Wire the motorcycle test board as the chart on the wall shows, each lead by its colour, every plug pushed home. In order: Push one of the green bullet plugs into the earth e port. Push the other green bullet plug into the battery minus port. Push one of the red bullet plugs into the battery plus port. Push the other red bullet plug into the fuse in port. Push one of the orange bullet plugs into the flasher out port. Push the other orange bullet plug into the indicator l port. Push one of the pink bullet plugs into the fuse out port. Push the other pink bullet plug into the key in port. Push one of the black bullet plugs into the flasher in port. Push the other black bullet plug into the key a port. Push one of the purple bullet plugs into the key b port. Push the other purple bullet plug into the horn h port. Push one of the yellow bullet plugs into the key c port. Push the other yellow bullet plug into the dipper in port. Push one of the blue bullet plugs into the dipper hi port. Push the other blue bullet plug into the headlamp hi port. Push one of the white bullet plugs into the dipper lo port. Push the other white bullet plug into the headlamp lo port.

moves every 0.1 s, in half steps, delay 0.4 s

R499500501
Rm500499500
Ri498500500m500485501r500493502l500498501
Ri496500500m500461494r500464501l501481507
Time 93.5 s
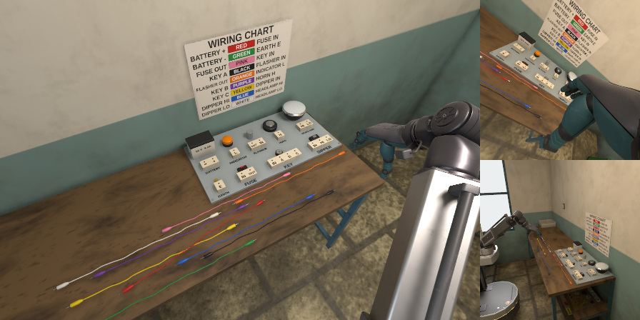C550 R585622355500600500460500592093t515490622i521603619m504605623r487605619l472601598e590584312

Ri495500500m501442477r501442485l504457503
Rm502449466r503439464l509440482
Rm502470471r504461462l509452467
Rr503484472l507474470
Rm501497493l503492484
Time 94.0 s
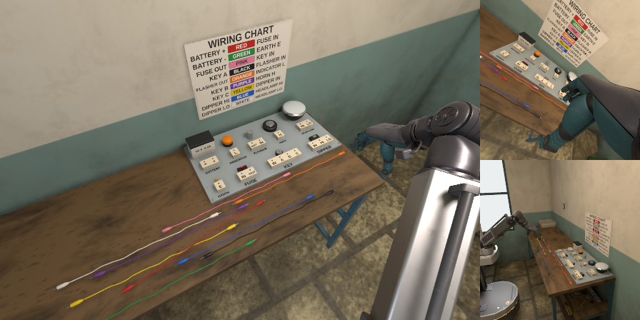C550 R585622355500600500460500592085t515490622i518603619m504578621r487583623l472590603e590584312

Rl502498495
R499496501r500499498l501500498
R499488501r500500498e500488500
R499478501e500476500
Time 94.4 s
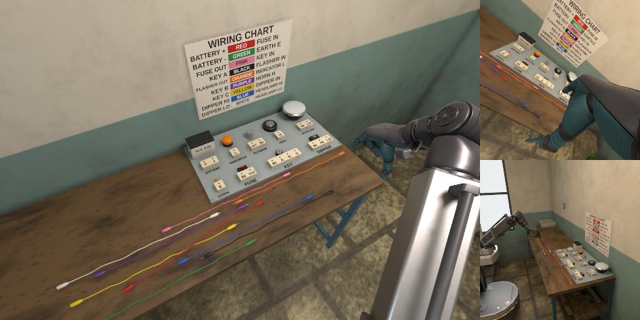C550 R585622355500600500460500592065t515490622i516603619m506537589r491532582l481533574e590584312

R499466501e500466500
R499456501e500456500
R499448501e499450501
R497452503e499452501
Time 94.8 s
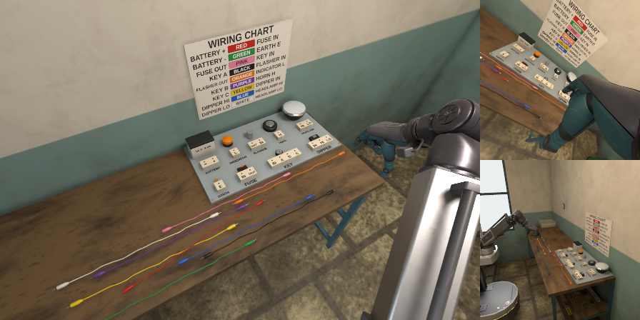C550 R585620355500600500460500592065t515490622i516603619m507536587r491531579l482532571e590583312

R497456503e500456500
R499464501e500464500
R497468500e499468499
R497472500e499470499
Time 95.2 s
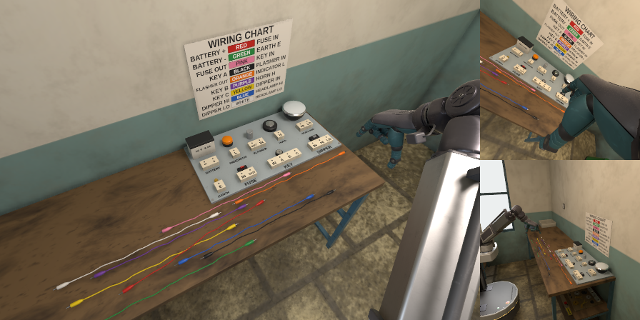C550 R585610355500600500460500592065t515490622i516603619m507536587r491532578l482532571e590574312

R499462501e500462500
R499456501e500456500
R499456501e500456500
R499458501e500458500
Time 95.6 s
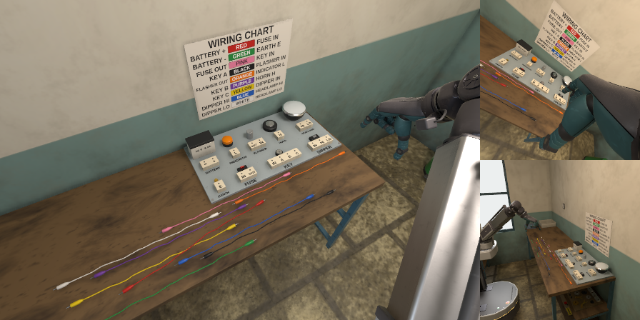C550 R585602355500600500460500592065t515490622i516603619m507536587r491532578l482532571e590566312

R499458501e500458500
R497460503e500460500
R497464503e499464501
R499468501e500468500
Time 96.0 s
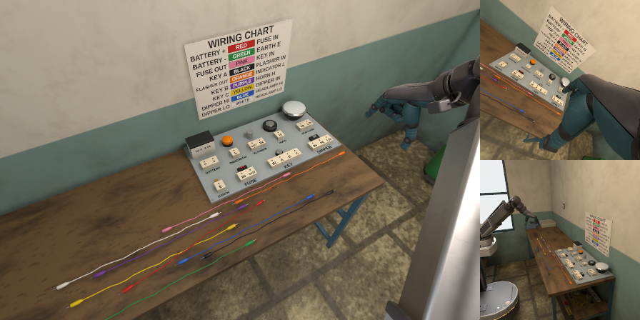C550 R585593355500600500460500592065t515490622i516603619m507536587r491532578l482532571e590557312

R499470501e500470500
R499472501e500470500
R499466501e500466500
R499466501e500466500
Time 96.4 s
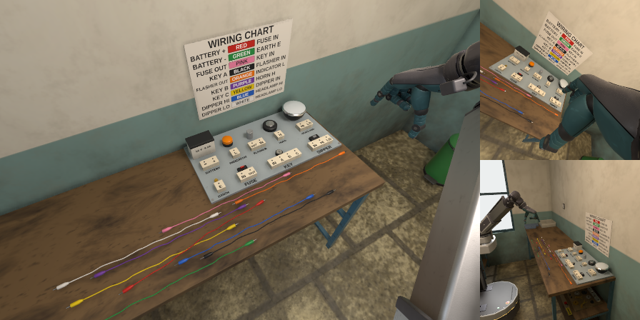C550 R585586355500600500460500592065t515490622i516603619m507536587r491532578l482532571e590549312

R497474503e499472501
R497486503
hold
hold
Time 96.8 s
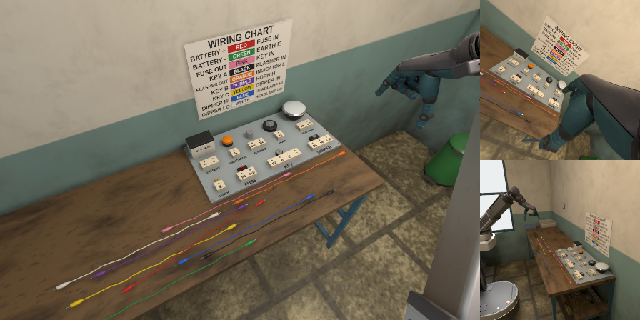C550 R585578355500600500460500592065t515490622i516603619m507536587r491532578l482532571e590542312

hold
hold
hold
B501496500
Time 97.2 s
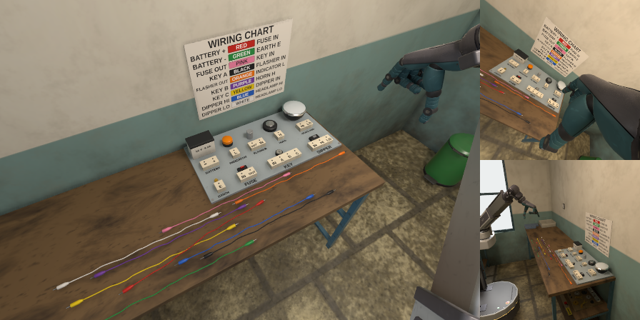C550 R585576355500600500460500592065t515490622i516603619m507536587r491532578l482532571e590538312

B504489500
B507480500
B510472500
B512464500
B514458500
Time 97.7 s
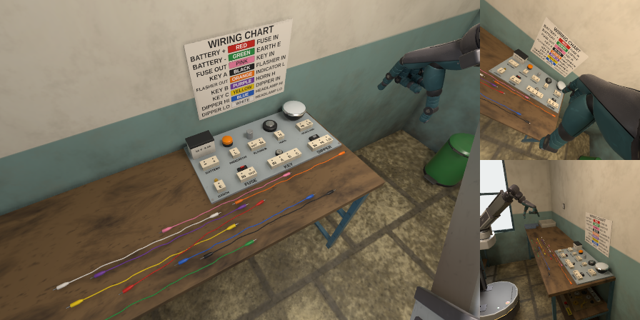C550 R585575355500600500460500592065t515490622i516603619m507536587r491532578l482532571e590538312

B517452500
B519446500
B520441500
B521437500
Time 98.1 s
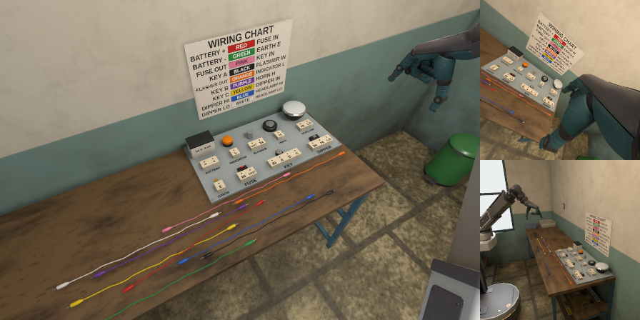C550 R594575363500600500460500592065t515490622i516603619m507536587r491532578l482532571e599538321

B523435500
B523434500
B523433501
B523432501
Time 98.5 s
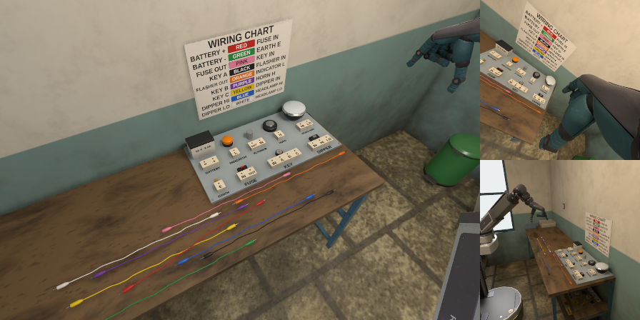C550 R614576382500600500460500592065t515490622i516603619m507536587r491532578l482532571e617538337

B522435500
B521438500
B520442500
B519446500
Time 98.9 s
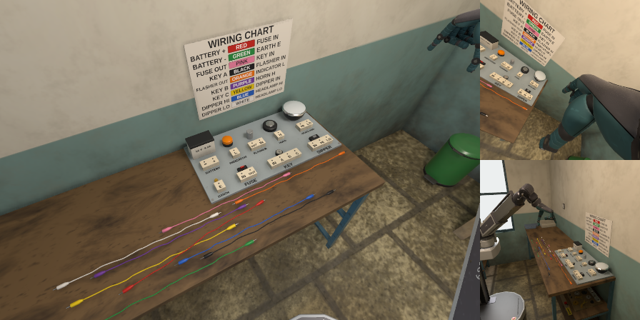C550 R636576403500600500460500592065t515490622i516603619m507536587r491532578l482532571e639538357

B517451500
B515457500
B512465500
B510472500
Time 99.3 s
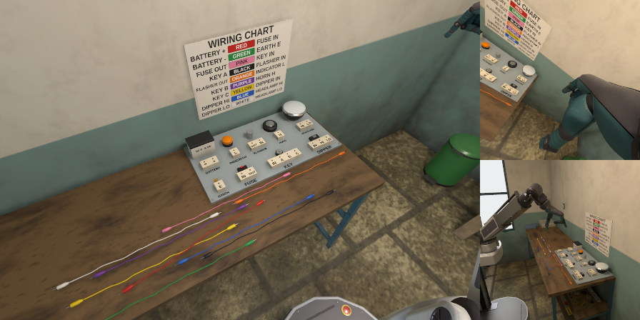C550 R657576422500600500460500592065t515490622i516603619m507536587r491532578l482532571e660538377

B507479500
B504488500
hold
hold
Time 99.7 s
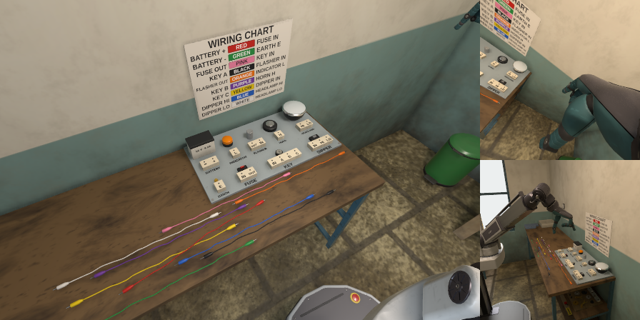C550 R671576434500600500460500592065t515490622i516603619m507536587r491532578l482532571e674538390

hold
hold
R475500486501498487500t500501500
R445500468504494476500t500504500i499496501
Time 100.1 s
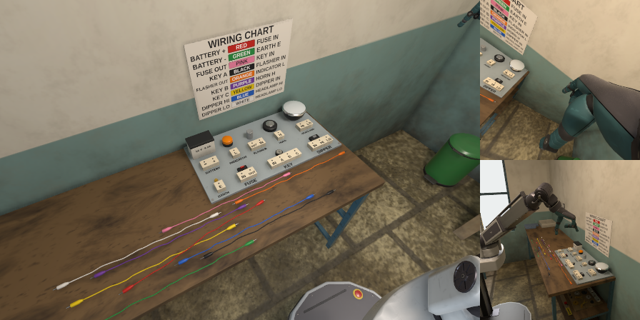C550 R674576437500600500460500592065t515490622i516603619m507536587r491532578l482532571e679538394

R418498449507490465500t500508500i499493502
R405498439507488456500t500510500i500491503
R395498432508488452500t500510499i500492502
R394498434510486453500t500510495i500493500
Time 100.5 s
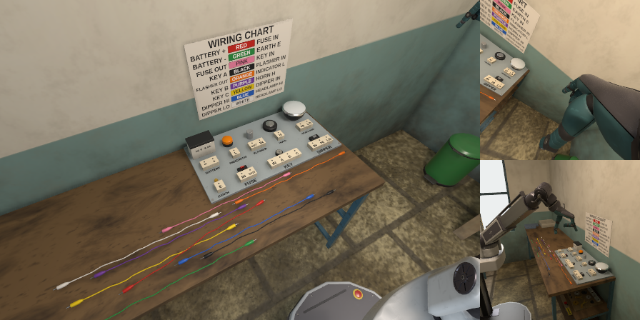C550 R671576435505600501459501591064t515491622i516603619m507536587r491532578l482532571e676538393

R394498434510484453500t500511488i500491493
R394500434510482453500t500510487i500490487
R395510435511478458500t501510489i501490485
R397522445510474465500t501509493i501490489
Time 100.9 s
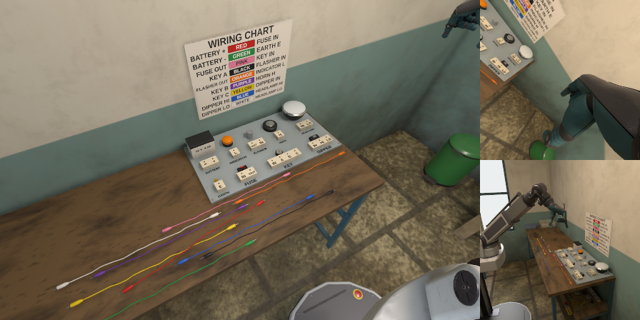C550 R652575422536593509453510588047t515502622i515593621m507536587r491532578l482532571e648539378

R398542478506472475500t502510495i502490495
R400558513503470486500t501510498i501490499
R404570534500468494500t501511499i501490500
R410574540497468500500t500501499i500498499
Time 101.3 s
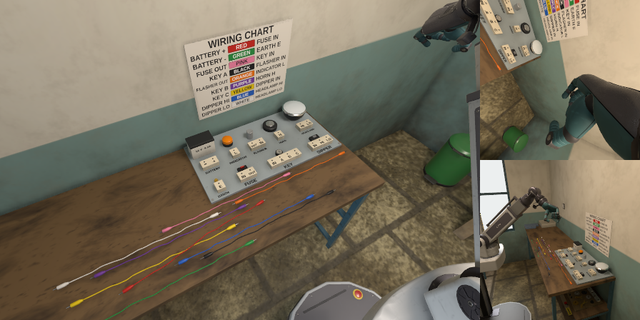C550 R630576408562575524446519582027t516516608i516580608m507536587r491532578l482532571e619545359

R408576536496466501500t500505498i501495497m500499497r500499497l501499498
R407576528497466503500t500496500i501497500m499500500r500500499l501500500
R404578520496468504500t500501500m500500501
R402578513496468504500t500502501i500499501
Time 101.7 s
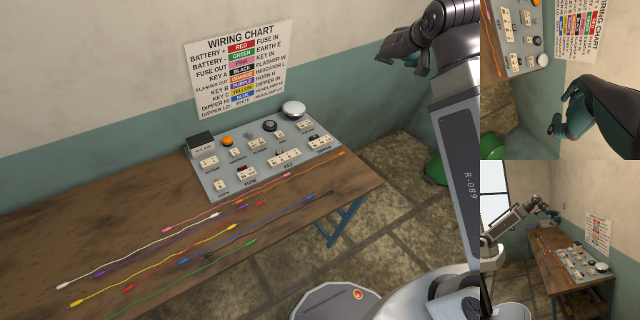C550 R609588411563567539431525568009t517528604i517568605m507536587r491532578l482532571e603557354

R401576506496468501500l500500501
R401576497496468501500t500503499i500494498m500500499r500499499l500500499
R404576489496468501500t501509496i502489495m500498496r500499496l501499497
R407574480494468503500t501500500i500499500m499500500r500499500l501500500
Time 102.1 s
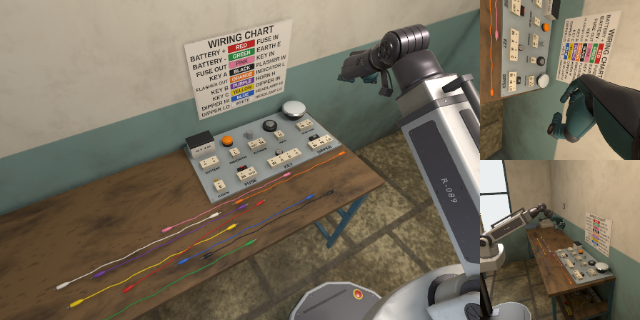C550 R588604416552568551417526550008t517528604i518565605m506536586r492532578l482532570e593569358

R407574469493466504500t500498501i499505502m500501501r500500501
R411574459489462506500t500496502l500501502
R416574454483460506500
R421572449479458504500
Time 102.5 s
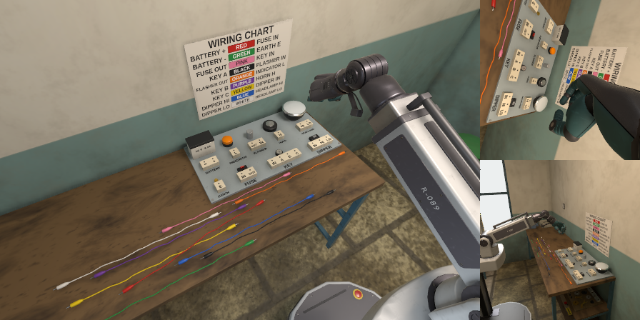C550 R566620414540569561408528529000t518535602i519558602m507535585r492531576l482532569e583582358

R425568439475456503500
R431566431473454501500
R436564425473454499500
R440564418473456496500
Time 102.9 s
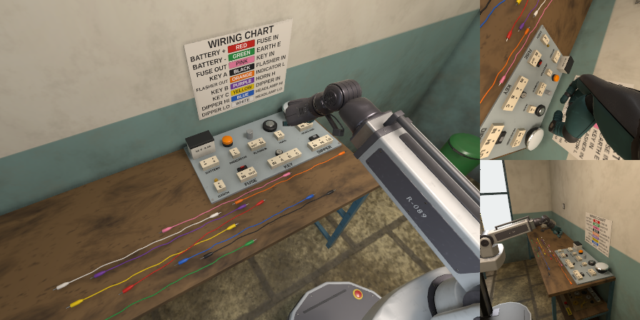C550 R547635405521574563404527500004t518531604i518564605m507536586r492531578l482532570e574592355

R446562412473458493500
R450562405475458492500
R457560404476458490500
R463558401476458487500
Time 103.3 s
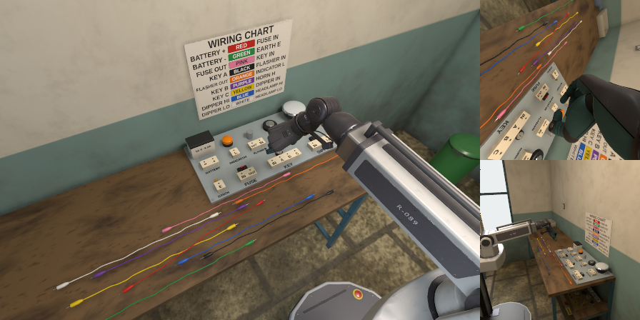C550 R531649389503584554410526464004t518531604i518564605m507537586r492531578l482532570e567601354

R469560398477458486500
R474560398479458484500
R481560397480458483500
R487560397482458482500
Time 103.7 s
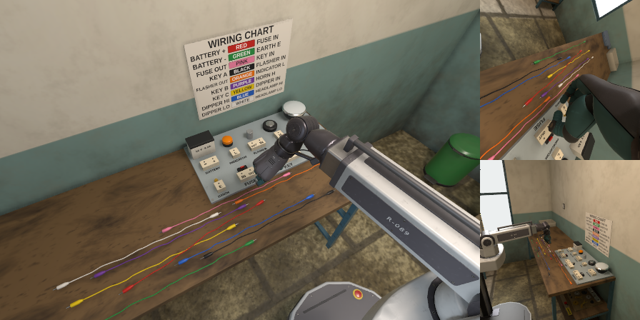C550 R521661370496591541425525438004t518531604i518564605m507537586r492531578l482532570e557609350

R484560408484456479500
R479560425486454477500
R470556448487454476500
R466552469490456476500
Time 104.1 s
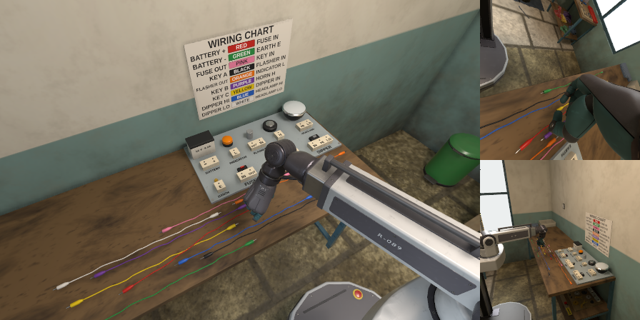C550 R515674347497596528452523416004t518531604i518564605m507537586r492531578l482532570e545618342

R470548482493454476500
R479542487496454476500
R483538489500454475500
R486538492501456476500
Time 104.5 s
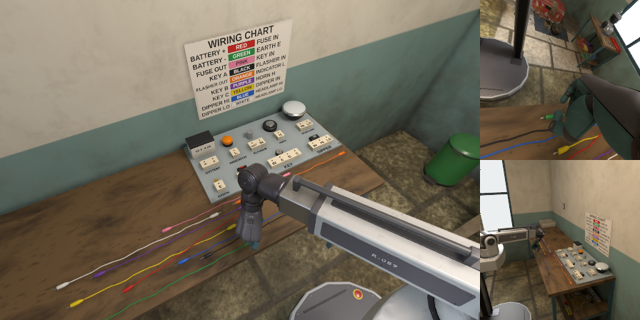C550 R510688329506598519491520402004t518531604i518564605m507537586r492531578l482532570e529629334

R487532493503462480500
R492524494504470484500
R497514497503482492500
R500506500501494496500
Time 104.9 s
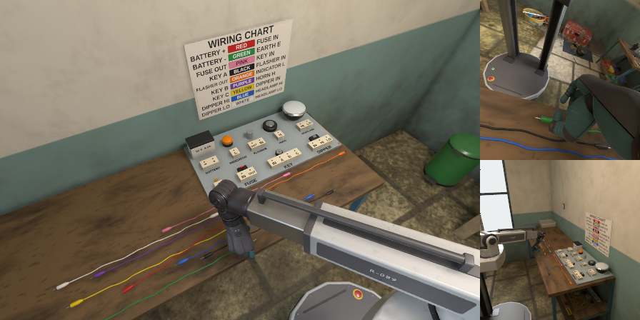C550 R506696326516596521523517404004t518531604i518564605m507537586r492531578l482532570e510639330

hold
R500500503500500500500
hold
hold
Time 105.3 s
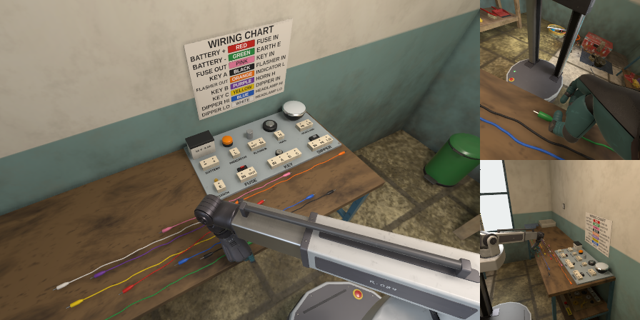C550 R504702325522594528546515413004t518531604i518564605m507537586r492531578l482532570e500646324

hold
hold
hold
R501498504
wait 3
R489494509499498501500
R479490516
R476496518499498499500
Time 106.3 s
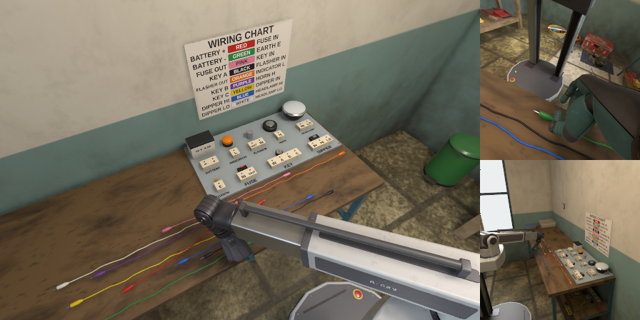C550 R504702325522593528547515413004t518531604i518564605m507537586r492531578l482532570e499646324

R479506516499498499500
R486510511
R493508507
R497504506
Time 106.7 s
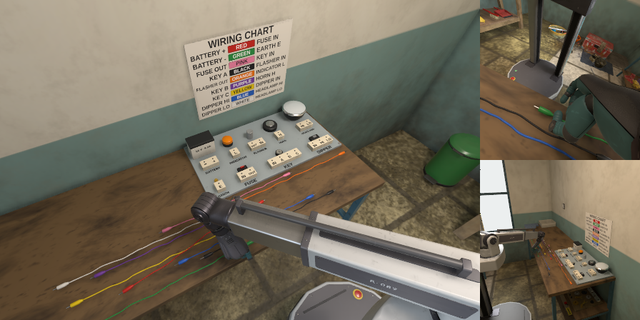C550 R501701327522594528548515413004t518531604i518564605m507537586r492531578l482532570e497646325

hold
hold
hold
R520508508496498499500
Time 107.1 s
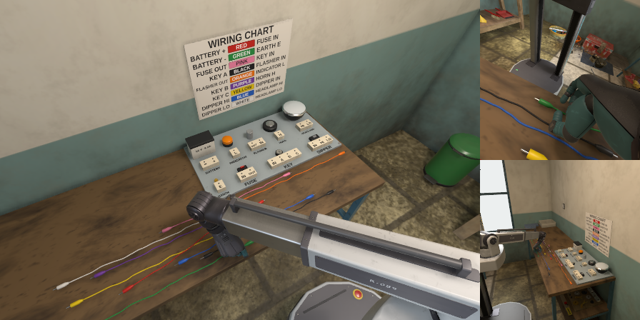C550 R499702329522594527548514414004t518531604i518564605m507537586r492531578l482532570e493647328

R537520514492500497500
R534530514
R521534510496500499500
R511526506
R506518503499500499500
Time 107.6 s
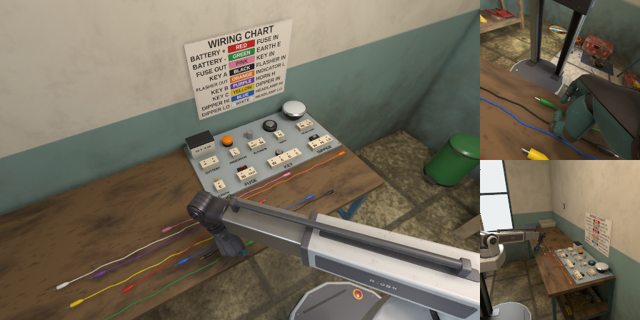C550 R500703329522594527549513414004t518531604i518564605m507537586r492531578l482532570e494648328

R501512501
Rt500502500i500500502
Rt500505500i500498502
hold
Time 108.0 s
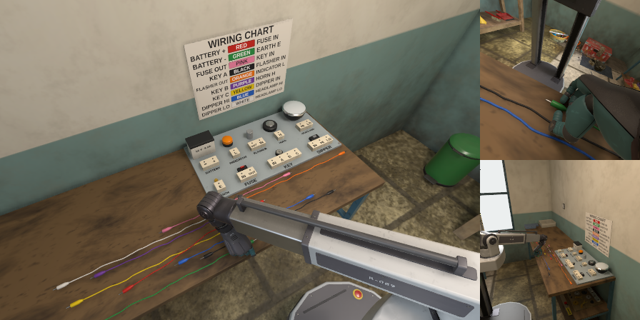C550 R505709331523594523549509413004t518531604i518564604m507537586r492531578l482532570e498654331

Rt500504500i500497501
Rt499503500i500497501
Rt499501501i499501502
Rt500502499i500499500m500499499r500500499l501500500
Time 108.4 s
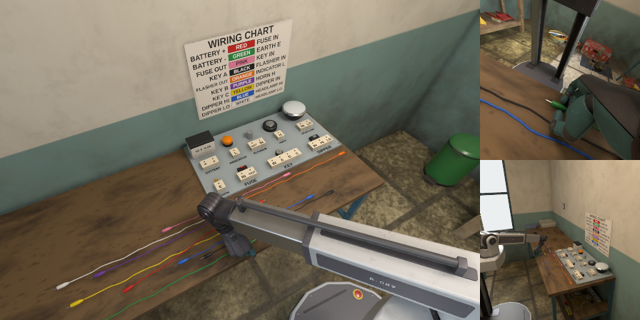C550 R505710331524594523549509413001t518532604i519561602m507537586r492531578l482532570e498655331

Rt500505498i501496499m500498496r500499496l501499496
Rl502499496
Rm500498496r500499496l502499496
Rm500498496r500499496l502500496
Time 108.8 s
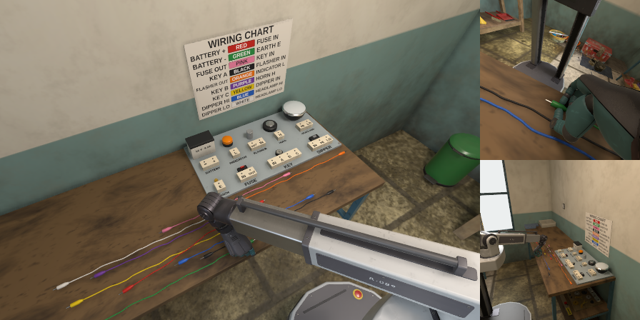C550 R505710331524594523549509413000t518535604i519558602m507537586r492531578l482532570e498655332

hold
Ri500496499m500499496r500499496l501499496
R503504503t499505498i500495498m500499496r500499496l500499496
R503496503t500508496i501492496m500499496r500499496
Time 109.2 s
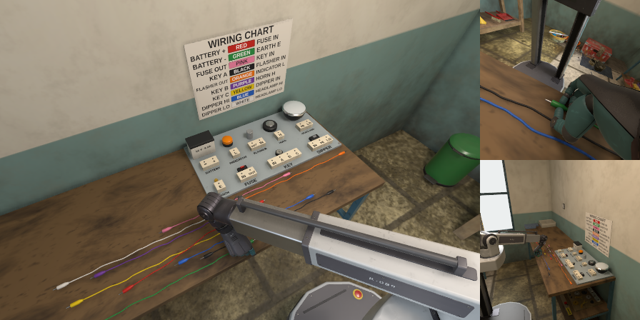C550 R505710331524594523549509413000t519536603i520558602m507535583r492530575l483531566e498655332

R500484503t501509495i502491495m500499496r500499496l500500498
R501470504501502501500t501508496i502492496m500499496r500499496l500501498
R506456506501504504500t501505497i501495498m500500496r500500496
R510434513501508513500t500504497i500497499m500500497l500501498
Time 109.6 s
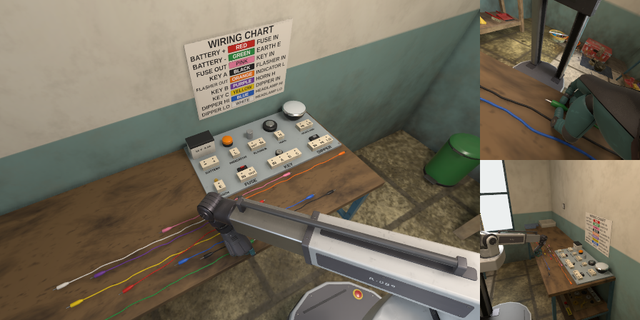C550 R505710331524594523549509413000t518537603i519558602m507533579r492529571l484531562e498655332

R514412523504514521500t500504497m500501498r500500497
R520392531506520528500i500496498m500501498r500500497
R523384534507522533500t500505496i500495497r500501498
R524380538507522533500t500506496i501494497m500500499
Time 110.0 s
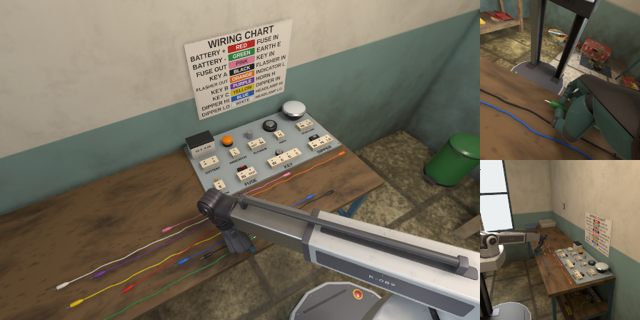C550 R506704332523595523547510412000t518537604i520556602m507532573r492528566l483531558e499649332

R524382544506524531500t500507495i501493496
R524384549501524533500t501508495i502492495
R521388555500526534500t501509494i502491495
R509396565501528535500
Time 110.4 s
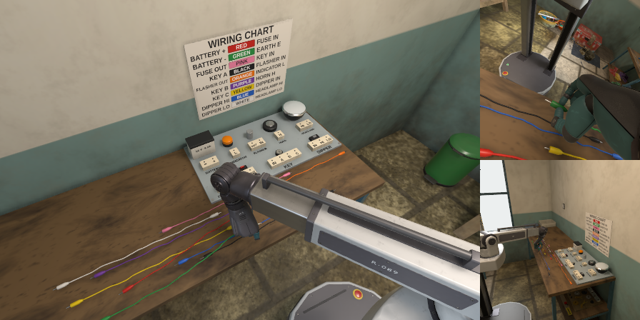C550 R509683337507597525532522408000t518537604i519557603m507533570r492528564l483531556e514627336

R489412574503528537500t500511494i500491495
R456440581503528540500t501511493
R429466588503528540500
R414486589501526538500
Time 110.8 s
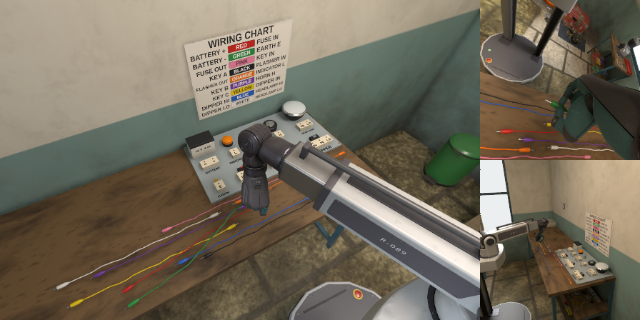C550 R513658346488595528509529405000t518537604i521556602m507533570r492529564l483531556e532604343

R408496589499526538500
R405500586494526540500
R411502584493526541500
R427504571494526537500
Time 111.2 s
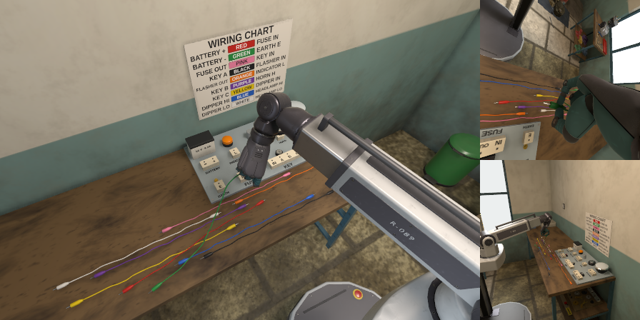C550 R504644363469589534481529406000t517537605i524555602m507533570r492529564l483531556e538594355

R444506554494524534500
R466508534497520531500
R486514517499518527500t503512492
R496512507499512518500
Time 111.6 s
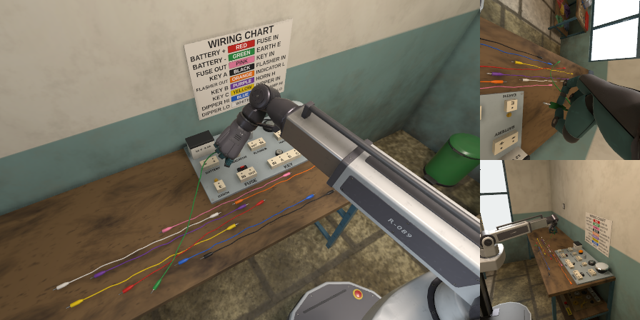C550 R484643381453579538457517411000t517537605i524555602m507533570r492529564l483531556e533599369

Rt503510493i497493495
R500500503500500503500t503507495i497495497r499500499
R501500501t502505496i498496498
Rt501505497i501497499
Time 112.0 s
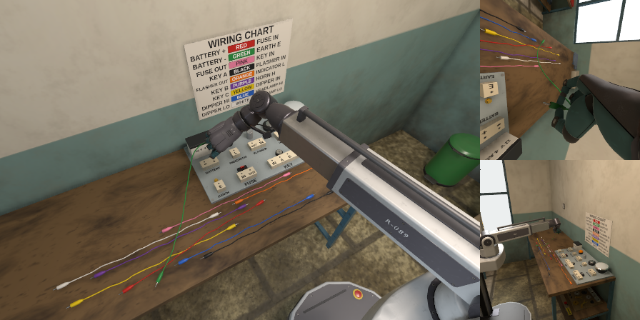C550 R476644389444571543443505418000t517537605i524555602m507533570r492529564l483531556e534607372

Ri500496498r500500499
Rt500505497
hold
hold
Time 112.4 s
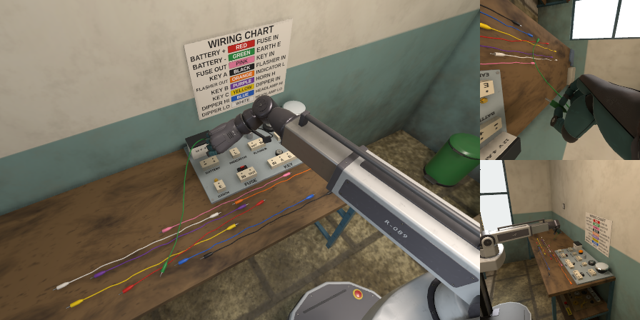C550 R475645389441567545440501420000t519537604i520556603m507533570r492529564l483531556e535609371

hold
R501504501
R501512501e500512497
R501524501e501526499
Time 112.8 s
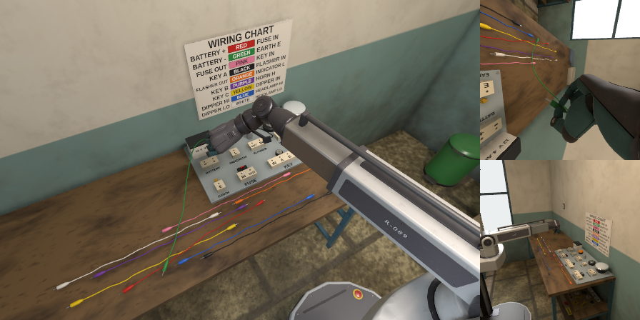C550 R475645389441567545440501420000t519537604i519556603m507533570r492529564l483531556e535609371

R503534503e501536501
R503544503e500544500
R501552501e500552500
R500554503e500554500
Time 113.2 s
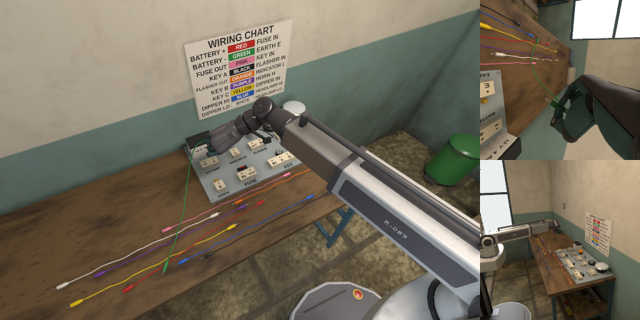C550 R475646389441567545440501420000t519537604i519556603m507533570r492529564l483531556e535610371

R500548503e500550500
R501546501e501546499
R503540500e501542499
R501542501t499505498i501495497l501500501e501544499
